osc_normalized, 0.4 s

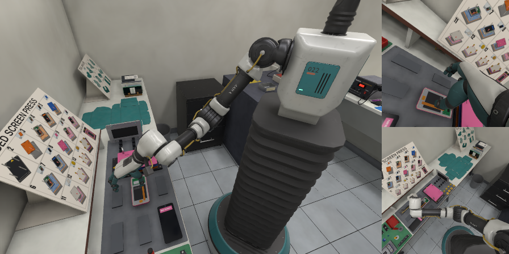R 484 -488 109, 1 -2 -100, 65 -76 2, 76, tips 15 1 124, 24 92 125, 6 93 125, -10 40 66, -21 39 59. Base. Camera 742 -97 702, -71 -37 -60, -48 88 3

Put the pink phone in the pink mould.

[-0.007, -0.001, 0.003, 0.000, 0.000, 0.000, -0.58, 0.000, 0.000, 0.000, 0.000, 0.000, 0.000, 0.000, 0.000, 0.000, 0.000, 0.000, 0.000, 0.000, 0.000, 0.000, -0.408, -0.252, 0.099]
